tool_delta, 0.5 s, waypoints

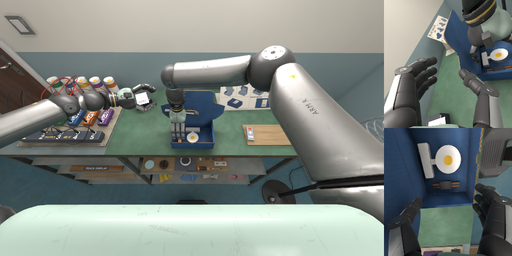R -66 560 403, -1 100 0, -2 0 -100, 107, tips 0 -63 145, 23 61 147, 0 62 147, -23 61 147. L -190 417 477, 84 30 45, 12 71 -70, 44, tips 0 32 145, 23 -30 146, 0 -30 147, -23 -30 147. Base. Head 0 54. Camera 680, 0 82 58, 100 0 0

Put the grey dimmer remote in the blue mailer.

R687509487500501507517t500491500i500509500m500508500r500509500 L500500500500500500499t500500500i500500500m500500500r500500500 B500500500
